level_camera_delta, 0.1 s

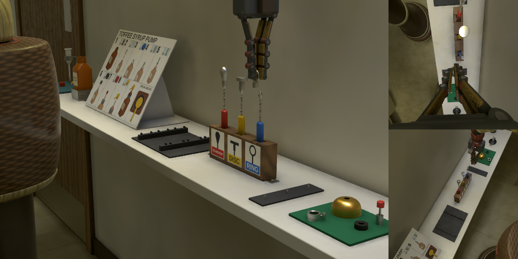R 133 224 1369, 1 100 0, 87 -1 50, 4. Camera 482, 0 25 97, 100 1 0

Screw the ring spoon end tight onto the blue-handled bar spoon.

R508486530500498501496
